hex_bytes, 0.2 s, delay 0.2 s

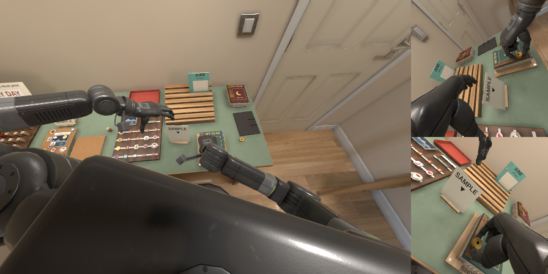R -6 591 241, 0 100 0, -16 0 99, 12, tips 15 27 124, 15 65 125, 6 43 74, -10 40 66, -22 39 59. L -206 506 329, 0 100 0, -87 0 -50, 96, tips 15 23 117, 21 -117 118, 4 -118 119, -13 -118 115, -28 -115 94. Base. Head 17 62. Camera 669, 0 88 47, 100 0 0

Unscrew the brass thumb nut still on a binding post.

8047FD8057F37F93ECFFF80E8727F181A7887DB8018007D98008017DF80780B7E3801806800800800800000800800800800800800800800800800800800800800800800800800800800
